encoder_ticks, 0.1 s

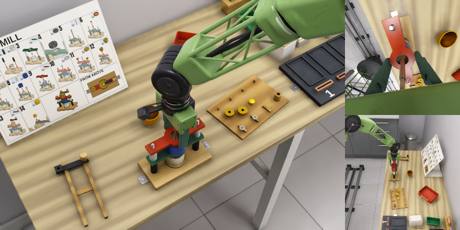R joints -8 44 96 0 41 -55, 896 112 130, 0 0 -100, 89 -46 0, 58. Torso joints 664. Base. Camera 576 704 1099, 30 -53 -79, -87 -50 1
1961,2545,3137,2044,2513,1428,58,664,0,0,2048

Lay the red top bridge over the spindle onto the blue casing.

1961,2547,3138,2044,2510,1428,49,664,0,0,2048
